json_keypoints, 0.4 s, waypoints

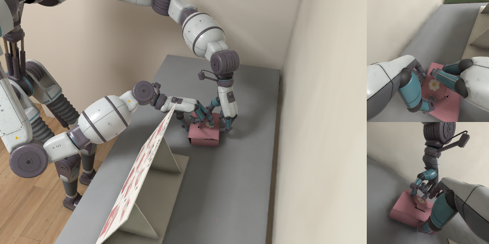R 745 -19 61, 49 2 -87, 87 5 49, 58, tips 21 5 154, 21 112 154, 8 54 93. L 803 24 49, -36 5 -93, -76 56 32, 40, tips 22 -17 145, 22 -100 146, 8 -55 93. Base. Camera 956 -832 886, -23 68 -69, 95 30 -2
{"right": {"points": [686.1, -22.4, 165.3, 710.5, -21.5, 41.5, 778.5, -17.4, 79.6], "thumb": [21.5, 4.7, 153.6], "index": [21.0, 111.9, 154.3], "middle": [8.5, 54.3, 93.1]}, "left": {"points": [846.4, 18.4, 160.4, 780.0, 40.7, 58.4, 825.7, 6.9, 39.0], "thumb": [22.2, -16.8, 145.3], "index": [21.9, -99.6, 146.5], "middle": [8.2, -54.8, 93.0]}, "base": [0.0, 0.0, 0.000]}

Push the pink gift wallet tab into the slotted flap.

{"right": {"points": [688.7, -21.8, 166.3, 714.8, -20.7, 43.3, 779.9, -16.7, 79.9], "thumb": [22.5, 8.4, 154.1], "index": [20.9, 112.0, 154.3], "middle": [8.5, 54.3, 93.4]}, "left": {"points": [847.6, 17.0, 160.2, 781.0, 39.3, 58.7, 824.8, 7.0, 39.3], "thumb": [21.4, -17.2, 145.2], "index": [22.0, -96.9, 146.1], "middle": [8.1, -54.8, 92.9]}, "base": [0.1, -0.1, 0.000]}
